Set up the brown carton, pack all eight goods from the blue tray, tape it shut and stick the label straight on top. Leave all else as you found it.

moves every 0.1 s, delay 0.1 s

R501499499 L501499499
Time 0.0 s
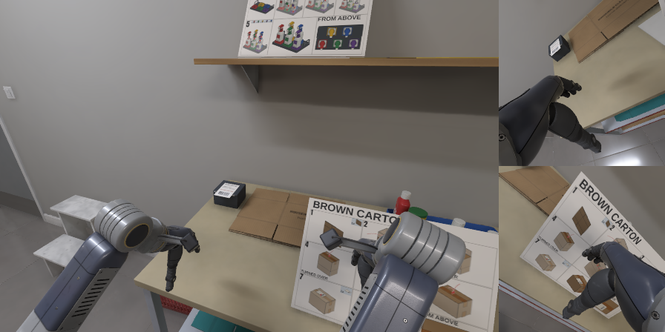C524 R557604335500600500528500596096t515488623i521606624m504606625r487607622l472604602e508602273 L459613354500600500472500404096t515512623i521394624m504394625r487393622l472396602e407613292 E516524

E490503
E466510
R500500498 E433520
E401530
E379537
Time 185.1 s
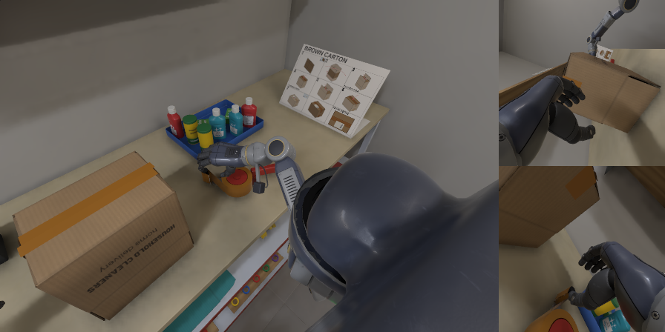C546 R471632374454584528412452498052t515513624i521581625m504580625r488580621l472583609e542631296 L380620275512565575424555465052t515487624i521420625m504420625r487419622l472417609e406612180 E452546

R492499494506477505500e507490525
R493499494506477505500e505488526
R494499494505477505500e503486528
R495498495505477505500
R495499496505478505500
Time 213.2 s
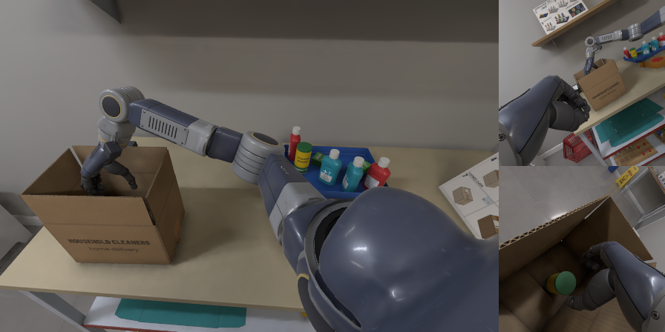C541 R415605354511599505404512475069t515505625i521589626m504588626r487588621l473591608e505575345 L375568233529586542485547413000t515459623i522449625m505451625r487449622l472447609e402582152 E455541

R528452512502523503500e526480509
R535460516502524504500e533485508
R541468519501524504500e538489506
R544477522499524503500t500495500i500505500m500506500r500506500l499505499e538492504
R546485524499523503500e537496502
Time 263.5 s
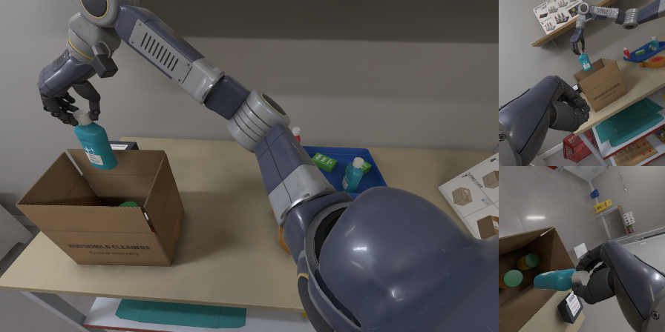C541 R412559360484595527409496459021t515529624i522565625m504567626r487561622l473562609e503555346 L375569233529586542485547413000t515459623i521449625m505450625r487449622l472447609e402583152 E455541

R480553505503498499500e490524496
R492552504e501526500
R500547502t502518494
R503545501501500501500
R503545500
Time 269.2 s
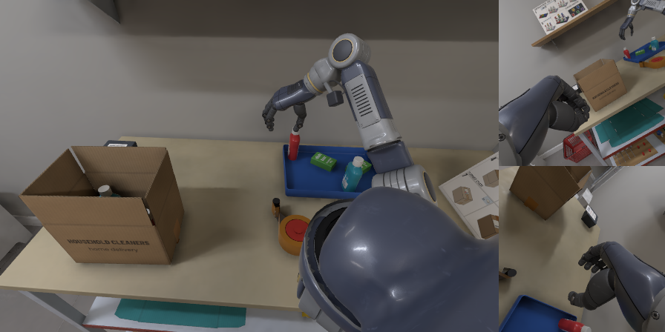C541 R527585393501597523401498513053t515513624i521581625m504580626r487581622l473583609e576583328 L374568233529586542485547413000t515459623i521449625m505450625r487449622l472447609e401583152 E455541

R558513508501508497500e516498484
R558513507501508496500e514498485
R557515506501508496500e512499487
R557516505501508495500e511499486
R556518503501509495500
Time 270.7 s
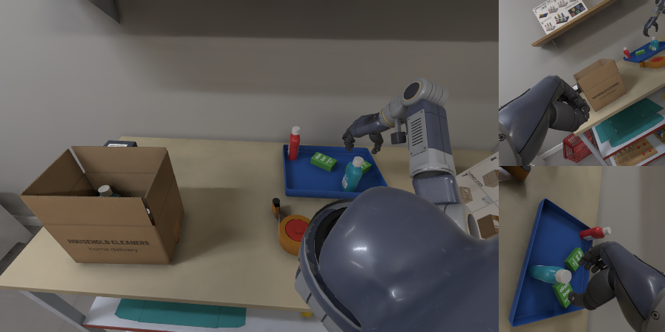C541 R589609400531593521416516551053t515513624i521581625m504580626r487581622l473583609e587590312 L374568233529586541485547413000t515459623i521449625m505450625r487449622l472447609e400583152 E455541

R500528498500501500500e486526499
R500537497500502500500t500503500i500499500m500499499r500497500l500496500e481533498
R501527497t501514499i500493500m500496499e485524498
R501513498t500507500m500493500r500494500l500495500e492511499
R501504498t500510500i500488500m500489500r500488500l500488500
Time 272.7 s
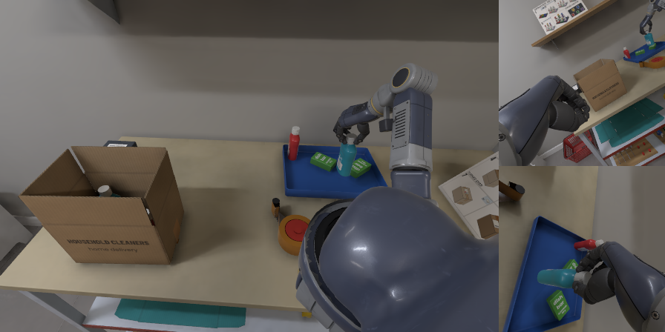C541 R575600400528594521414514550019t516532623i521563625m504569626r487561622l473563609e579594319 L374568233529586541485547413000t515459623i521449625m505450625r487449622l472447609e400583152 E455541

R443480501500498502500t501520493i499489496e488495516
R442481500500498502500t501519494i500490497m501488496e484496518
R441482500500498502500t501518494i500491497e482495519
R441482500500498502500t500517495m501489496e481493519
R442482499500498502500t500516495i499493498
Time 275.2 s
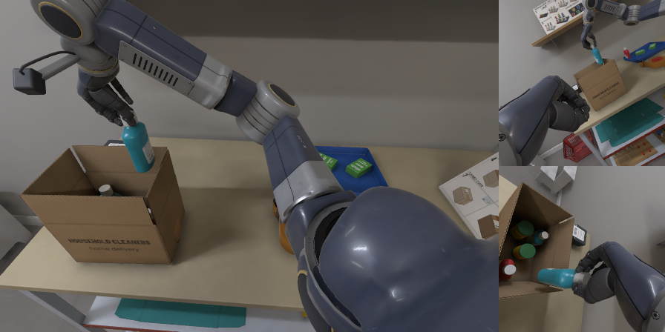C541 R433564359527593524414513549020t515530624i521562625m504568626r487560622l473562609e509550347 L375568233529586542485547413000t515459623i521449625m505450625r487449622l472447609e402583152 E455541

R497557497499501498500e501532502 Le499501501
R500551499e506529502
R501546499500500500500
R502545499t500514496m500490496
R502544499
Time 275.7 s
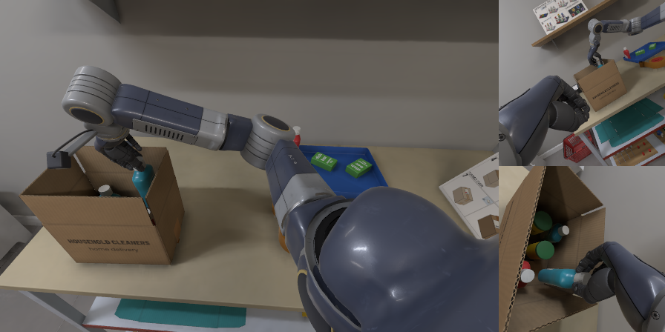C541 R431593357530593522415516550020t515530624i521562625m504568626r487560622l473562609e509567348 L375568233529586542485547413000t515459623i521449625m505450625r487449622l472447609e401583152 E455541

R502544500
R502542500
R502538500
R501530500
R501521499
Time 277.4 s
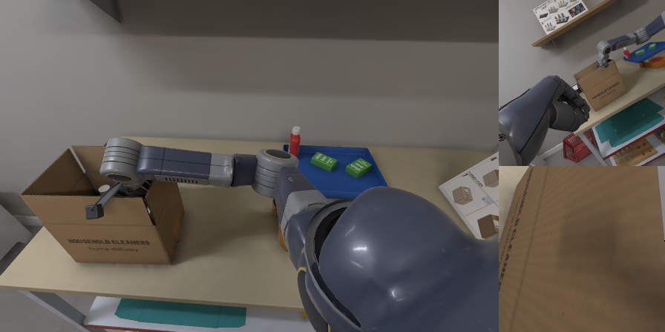C541 R431621357530593522415515550021t514529624i521562625m504568625r487559622l473562609e514585345 L374568233529586542485547413000t515459623i521449625m505450625r487449622l472447609e401583152 E455541

Rt500498500i500504500m500503500r500504500l500504500
Rt500497500i500504500m500504500r500504500l500505500
Rt500491500i500510500m500508500r500512500l500513500
Ri500509501m500505500
Rm500502500r500510500l500509500
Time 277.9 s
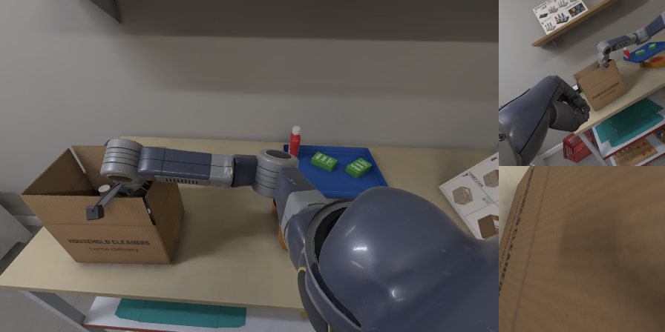C541 R431622357530593522415516550035t514522624i521571625m504575625r487569622l473572610e514586345 L375568233529586542485547413000t515459623i521449625m505450625r487449622l472447609e401583152 E455541

Ri500503500
Rt501499500i500501500r500502500
R501490500
R501476500
R501462500
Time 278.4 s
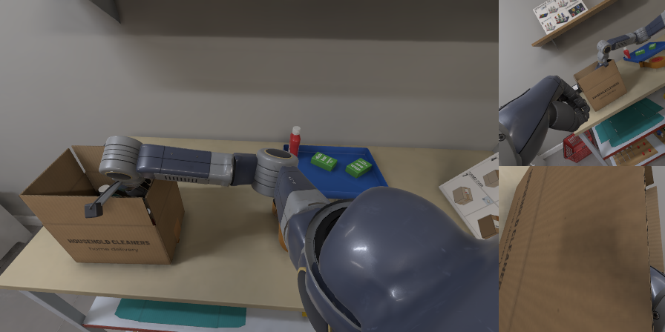C541 R431619357530593522415516550041t515519624i521575625m504576625r487576622l473578610e514585345 L375568233529586542485547413000t515459623i521449625m505450625r487449622l472447609e401583152 E455541

R501452499
R502445501500502501500e491468505
R504442503500506502500
R510443511500510504500
R517449520501514505500
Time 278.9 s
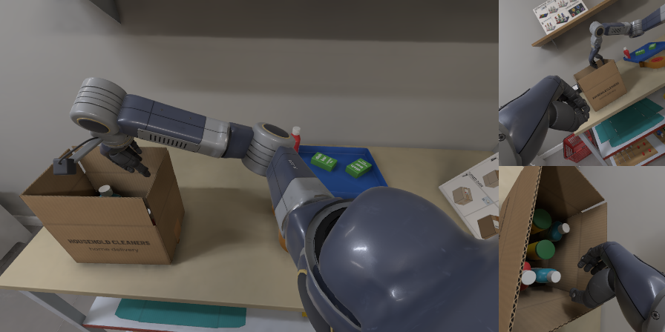C541 R431591358529594521418513555041t515519624i521575625m504576625r487576622l473578610e510571348 L375569233529586542485547413000t515459623i521449625m505450625r487449622l472447609e401583152 E455541

R527465531501516506500
R536486540501517508500t500499500i500501500m500501500r500501500l500501500e530498506
R541503544501517508500t500494500i500506500m500505500r500505500l500506500e537510505
R543512543500516507500e536517502
R544514540500514507500e536517500
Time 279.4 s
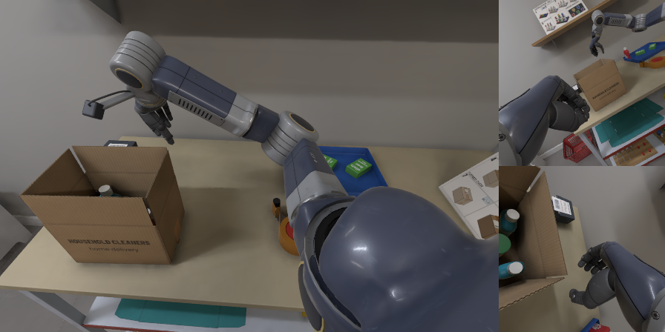C541 R448581377521597514437503578048t515516624i521579625m504579625r487579622l473582610e521567350 L375568233529586542485547413000t515459623i521449625m505450625r487449622l472447609e401583152 E455541

R545514538500514507500e537518497
R547512537500514507500e535516495
R548510536500514507500
R549509536500513507500
R549508535499513507500
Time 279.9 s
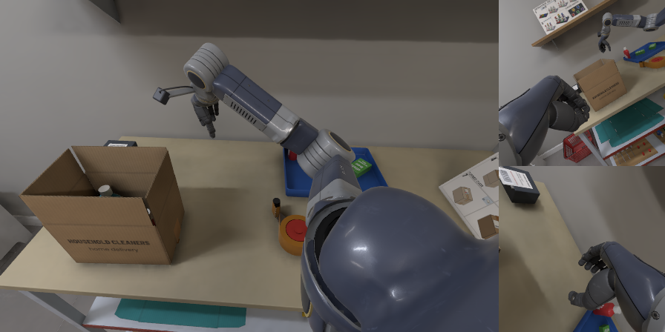C541 R470587396512599509458497591052t515513624i521581625m504580625r487581622l473584610e541576348 L375568233529586542485547413000t515459623i521449625m505450625r487449622l472447609e401583152 E455541

R550508534499513506500e524507492
R550507534499513506500e522505492
R550505533500512506500e519505492
R551505532500512506500e516503493
R551505532499512506500e513500495
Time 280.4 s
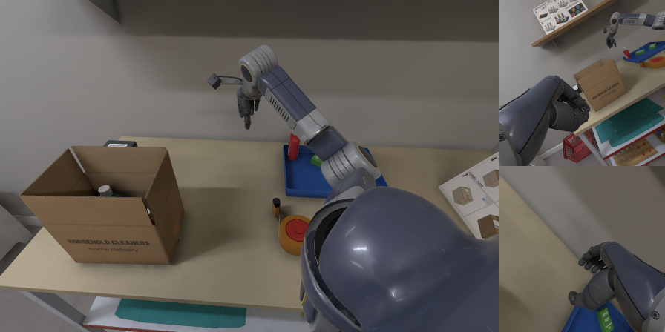C541 R499592417501600505483495598053t515513624i521581625m504580625r487581622l473584610e553581343 L374568233529586542485547413000t515459623i521449625m505450625r487449622l472447609e401583152 E455541

R551505532499511505500e509498497
R550505532500511505500e506496499
R550505532500511505500e504493500
R550508532500511505500e501491502
R550510532500512505500e497488504
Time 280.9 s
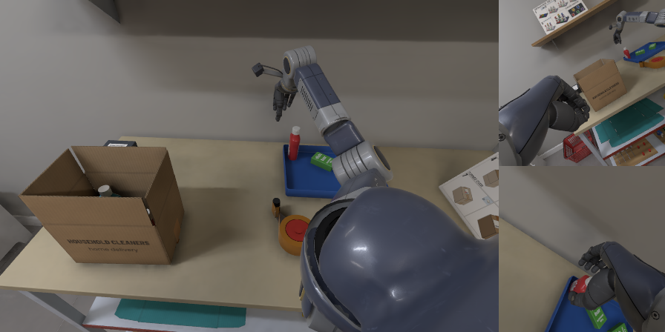C541 R527595435491600504505497600053t515513624i521581625m504580625r487581622l473584610e558579342 L374568233529586542485547413000t515459623i521449625m505450625r487449622l472447609e401583152 E455541

R545519528499513505500
R537530523499515505500
R525528515500512504500
R510512506
hold
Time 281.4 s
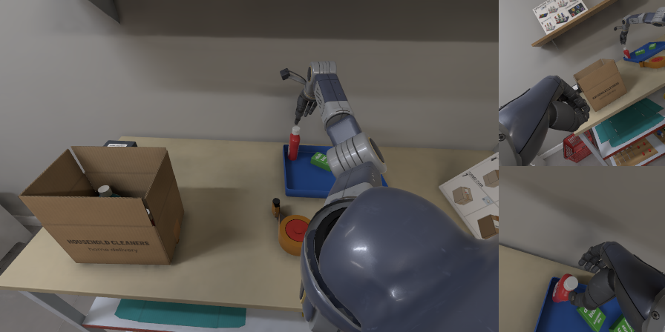C541 R546608448483598504527501596053t515513624i521581625m504581625r487581622l473584610e555575344 L374568233529586541485547413000t515459623i521449625m505450625r487449622l472447609e401583152 E455541

R499498498
hold
R500512501500499500500
R500532504500497500500t500502500i500499500m500499500r500499500
R500537503t500505500i500498500r500497500l500496500
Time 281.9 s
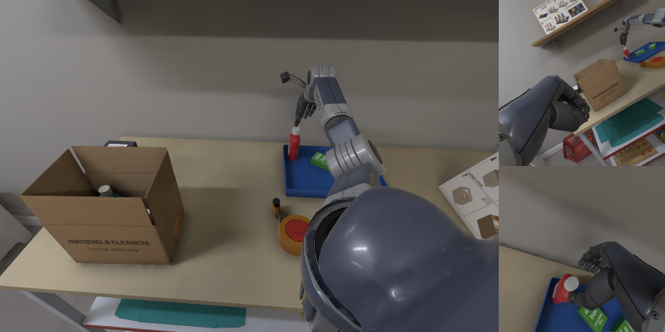C541 R546611449483598505526500597053t515513624i521581625m504580625r487581622l473584610e555576344 L374568233529586542485547413000t515459623i521449625m505450625r487449622l472447609e401583152 E455541

R500525501500499500500t501516498i500492499m500496499r500494500l500493500
R500511499t500507500i500492500m500492500r500492500
Rt500509501i500488500m500488500r500488500l499490500
Rt499494501i500489500m500489500r500489500l499490500
Rt500503500i500499500m500501500r500498500l500496500
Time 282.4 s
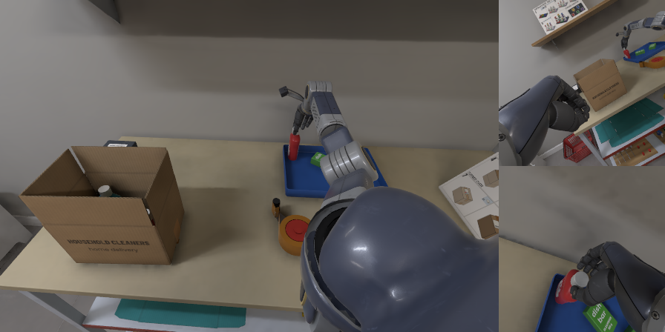C541 R546621449483598504524500597030t515524624i521569625m504570625r487569622l472573610e552581344 L374568233529586542485547413000t515459623i521449625m505450625r487449622l472447609e401583152 E455541

Rt501517495i500496498m501501499
Rt503536487i499485495m501493497r500498500l500497500
Rt504536485i499481494m500489497
Rt504530487i499479493m500489497
R501495499i500478492m500488496r500498500l500497500
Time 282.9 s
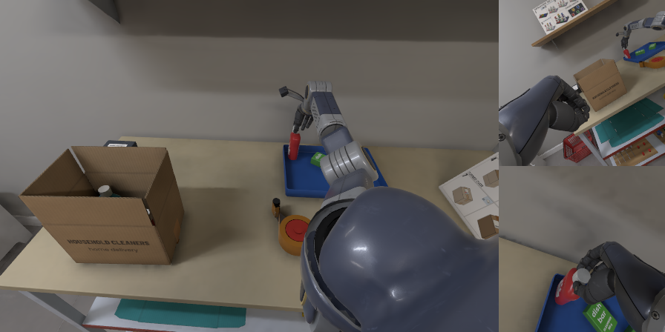C541 R546621449483598504525500597020t515533622i521567625m504569625r487565622l472567610e552581344 L374568233529586541485547413000t515459623i521449625m505450625r487449622l472447609e401583152 E455541

R501488499t504530487r500498500
R500474499
R500460498t504529488i498480493
R494452493499494499500t503528488
R483451487497484497500t503526489i498481494m501489497
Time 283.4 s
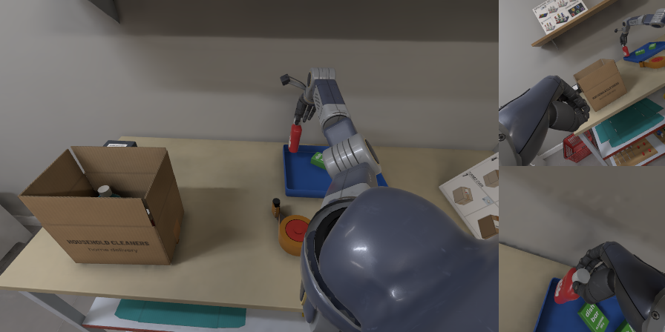C541 R546609449483598504524500597020t515532623i521566625m503569625r487563622l472564610e553576344 L374568233529586541485547413000t515459623i521449625m505450625r487449622l472447609e401583152 E455541

R472455479496479497500t503525490i499482494m501490497e501479502
R463461472496480498500t503522492i499483495m501491498
R459466468497483499500t502519493i500485495m501492497
R456468466497485500500
R455470465497485500500t502517494i499487496m500493497
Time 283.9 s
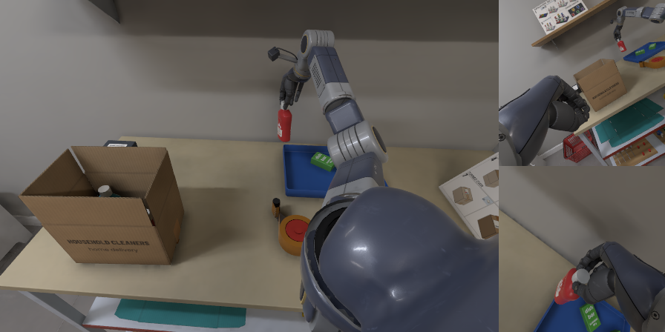C541 R528588436488599493490506599021t515531623i521566625m504568625r487562622l472564610e554569345 L374568233529586541485547413000t515459623i521449625m505450625r487449622l472447609e401583152 E455541

R454471465498486501500t502519493i499486495
R454471466498487501500t502522492i499485495m500492497e493493502
R455471466498487501500t502525491i499483495m501490497r500498500l500498500
R455470466499487502500
R455470466500488503500
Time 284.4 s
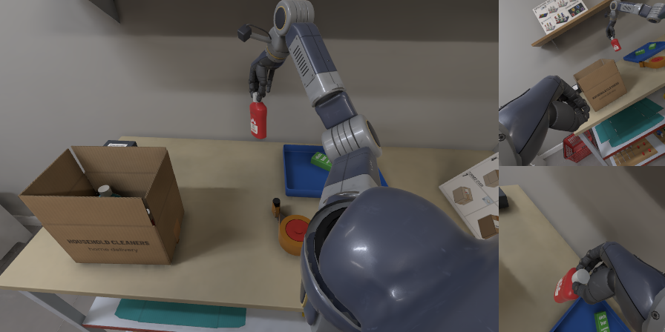C541 R503572417490599488465508593021t515531623i521566625m504568625r487561622l472563610e551567346 L374568233529586541485547413000t515459623i521449625m505450625r487449622l472447609e401583152 E455541

R456470467500488502500
R456469467500487502500t502520494i500486496m500492498e481485505
R456470466501487503500t502519494e480486504
R456471466501488504500t502518494i499487496e477486504
R455473465501488504500t502517494i499488496m500493497e475488503
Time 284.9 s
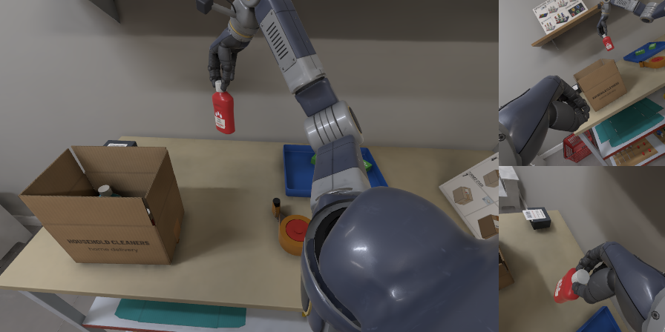C541 R478556399488598487443505582021t515530624i522565625m504567626r487561622l472563610e541561349 L375568233529586541485547413000t515459623i521449625m505450625r487449622l472447609e401583152 E455541

R455476464502487503500t502516495i499489496e474489502
R455481463503487503500t502515496i499490497m500494498e474493501
R454485462502487503500t502517495i499489497e473494500
R454492460502487503500t502520494m501494498
R455499459502487502500
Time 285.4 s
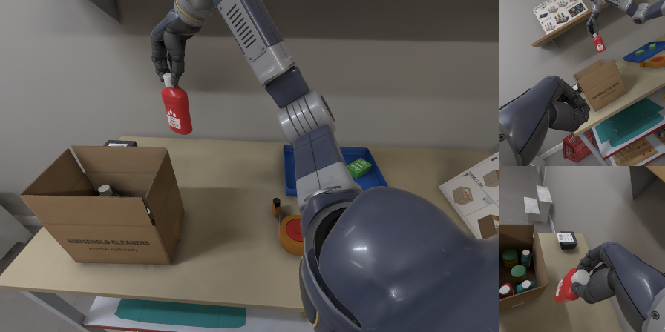C541 R452546379486598487425498566021t515530624i521565625m504567625r487561622l472563610e528556350 L375568233529586542485547413000t515459623i521449625m505450625r487449622l472447609e401583152 E455541

R457508459502487501500t502519494i500488496
R458515459501487501500t502517494e475511497
R460522459500488501500
R463527460500488500500t502516495i499489497
R466532462500488499500t502518495
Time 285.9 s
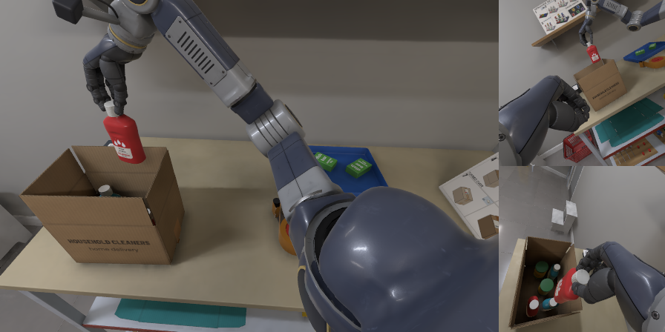C541 R428554357488598487411496546021t516530624i521565625m504567625r487561622l472563610e513560349 L375568233529586542485547413000t515459623i521449625m505450625r487449622l472447609e401583152 E455541

R468536464500488499500t502519494i499488496
R472540468499486498500e484521493
R477544472499483498500
R486534482499486498500
R495515493
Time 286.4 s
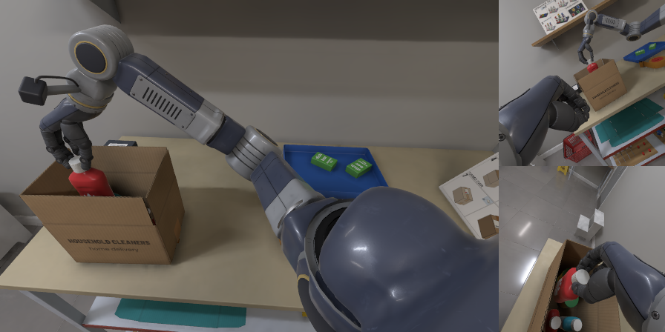C541 R413576339496599484402500520021t516530624i521565625m504567625r487561622l472563610e503572345 L375568233529586542485547413000t515459623i521449625m505450625r487449622l472447609e401583152 E455541

hold
Rm500493497
hold
hold
hold
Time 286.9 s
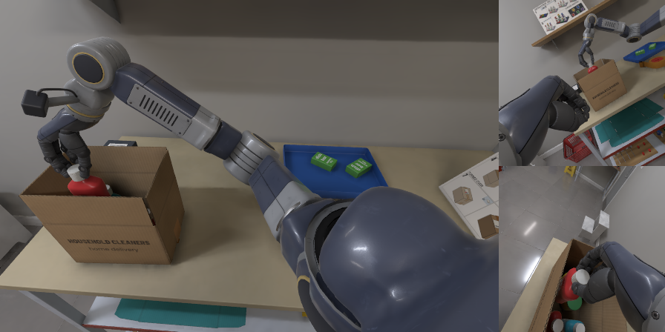C541 R412578339497599483402500518021t516530624i521565625m504567625r487561622l472563610e501575344 L375568233529586542485547413000t515459623i521449625m505450625r487449622l472447609e401583152 E455541

R503498501
R503498501
hold
hold
hold
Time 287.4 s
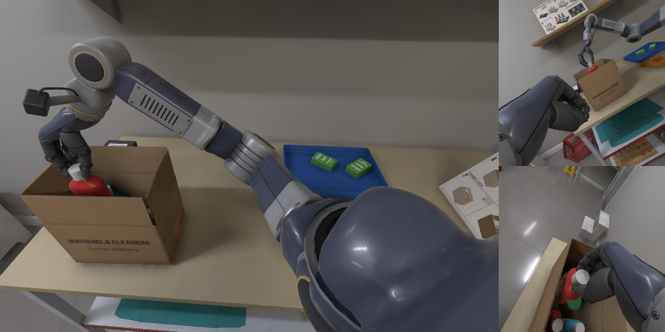C541 R412578339497599483402500518021t516530624i521565625m504567625r487561622l472563610e501575344 L375568233529586542485547413000t515459623i521449625m505450625r487449622l472447609e401583152 E455541

hold
R502519500
R502540500
R502548500t501520493
R502546500e512529494
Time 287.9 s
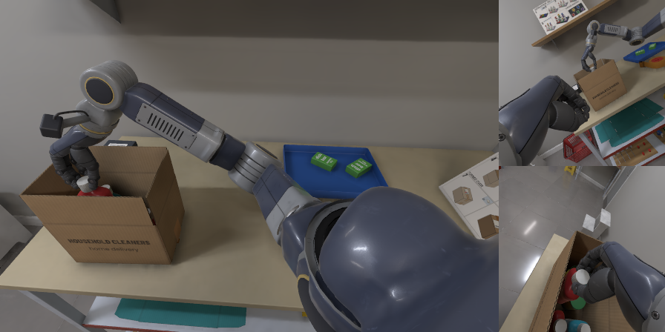C541 R412587339497599483402500518021t516530624i521565625m504567625r487561622l472563610e503581344 L375568233529586542485547413000t515459623i521449625m505450625r487449622l472447609e401583152 E455541

R502546500e512527493
R501545500e511526492
R501541500e509523491
R502534500t502520493i499487496m500492497e507519492
R502524499e505513494
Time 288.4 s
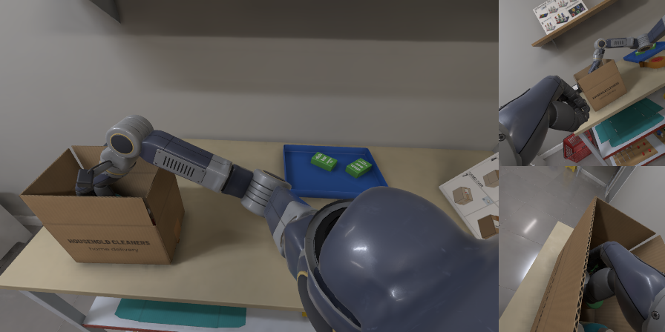C541 R412614339497599483402500518021t515530624i521565625m504567625r487561622l472563610e509596339 L375568233529586542485547413000t515459623i521449625m505450625r487449622l472447609e401583152 E455541

R502515499e503508496
R501508500
R501504500
hold
hold
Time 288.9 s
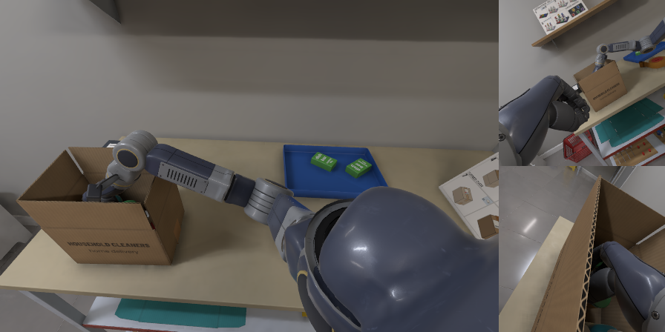C541 R412621339497599483402500518021t515530624i520565625m503567625r487561622l472563610e511600337 L375568233529586542485547413000t515459623i521449625m505450625r487449622l472447609e401583152 E455541

hold
R502500500t501516495i500490497m501494498
Rt500505498i500497499m500498499
Rt500499500i500501500m500501500r500501500l500501500
Rt500498500i500502500m500502500r500503500l500503500
R501500500t500498500i500503500m500503500r500504500l500504500
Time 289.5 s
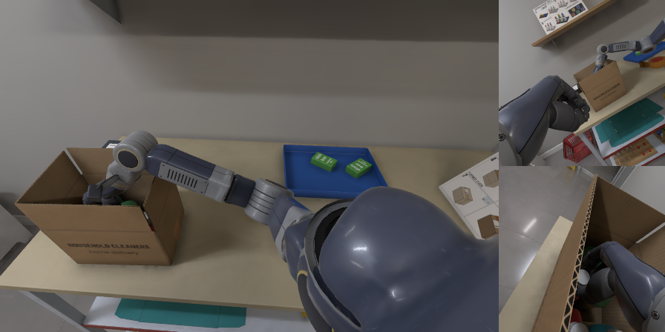C541 R412621339497599483402500518024t515528624i521566625m503568625r487561622l472563610e511601337 L375568233529586542485547413000t515459623i521449625m505450625r487449622l472447609e401583152 E455541

Rt500497500i500504500m500504500r500505500l500505500
Rt500490500i500507500m500507500r500513500l500511500
Rt500490500i500506500m500505500r500511500l500511500
Rt500492500
Rt500498500
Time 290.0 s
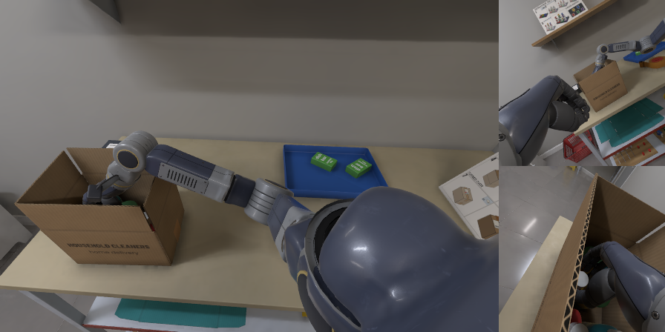C541 R412621339497599483402500518042t515518624i521574625m503575625r487575622l472576610e511601337 L375568233529586542485547413000t515459623i521449625m505450625r487449622l472447609e401583152 E455541

R502497500t500501500i500501500
R502485500t500502500
R501470500
R501457500
R503448501e490470512
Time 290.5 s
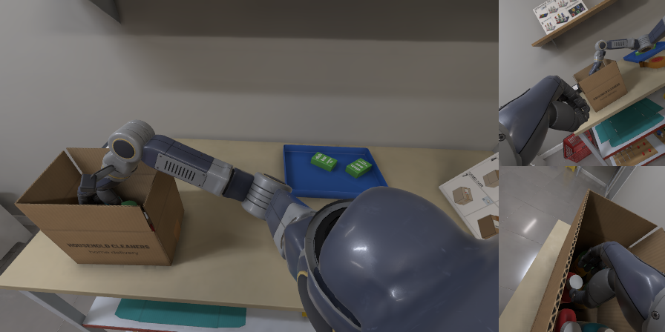C541 R412613339497599483402500518043t515518624i521575625m503576625r487576622l473578610e510598339 L375568233529586542485547413000t515459623i521449625m505450625r487449622l472447609e401583152 E455541

R511445506503502500500e496468513
R520447514507504500500e504469513
R532456523508504500500e515477512
R542468531507504500500e525484511
R548479536506504500500
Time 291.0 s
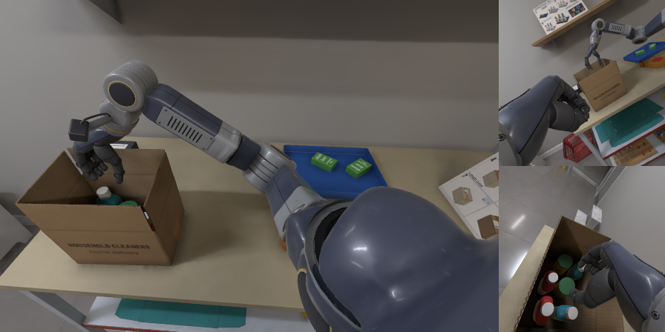C541 R422586347496600493403498523042t515518624i521575625m503576625r487576622l473578610e511583346 L375569233529586542485547413000t515459623i521449625m505450625r487449622l472447609e401583152 E455541

R550486537506504499500t500495500i500505500m501505500r500505500l500505500
R551492537505504499500t500487500i500513500m501513500r500514500l500513499
R551496537505503499500t500484500i500516500m500516500r500516500l500515498e537503500
R551500536505503499500e537503498
R552503536504504499500l500504499e535507495
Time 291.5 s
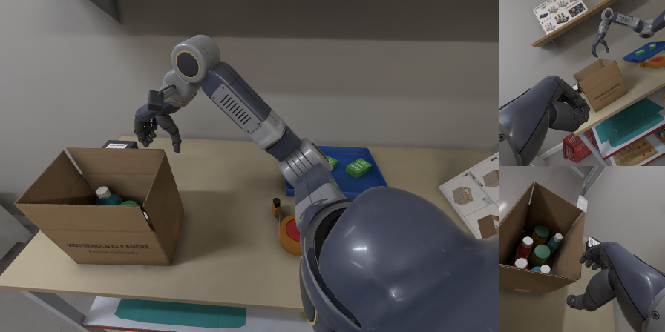C541 R449581368497600504405496530070t515504624i521590625m504590625r487590622l472592608e530582348 L375568233529586542485547413000t515459623i521449625m505450625r487449622l472447609e401583152 E455541

R552507535504504500500e533510492
R552510533504504499500e532510490
R553513531504504498500
R553517529504505498500
R553521526504505498500
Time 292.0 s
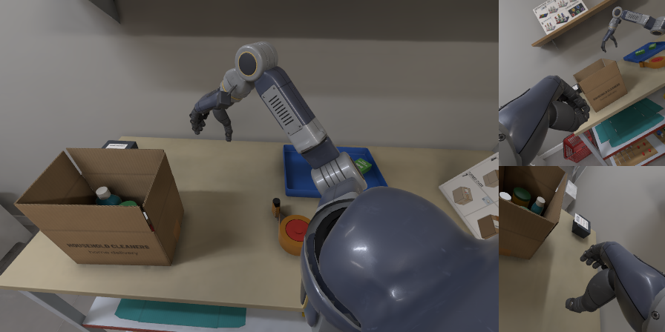C541 R478586387499599512407495537076t515501624i521592625m504593625r487593622l473593608e549587343 L374568233529586542485547413000t515459623i521449625m505450625r487449622l472447609e401583152 E455541

R553524523503505498500
R553526520502506498500e524516480
R553527517502506498500e523514479
R554526515502506498500e520514479
R555525514502506497500e517513480
